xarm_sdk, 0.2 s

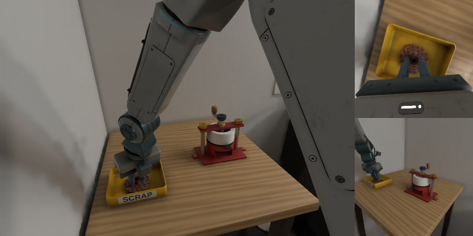R 533 197 30, 32 13 -94, 38 -92 0, 21. Camera 93 159 407, 90 -18 -41, -22 -98 -4
arm.set_servo_cartesian([533.2, 196.8, 30.5, -180.0, -20.4, 22.6])
arm.set_gripper_position(163)

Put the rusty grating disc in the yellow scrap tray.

arm.set_servo_cartesian([532.3, 196.5, 23.4, -180.0, -20.5, 22.6])
arm.set_gripper_position(84)
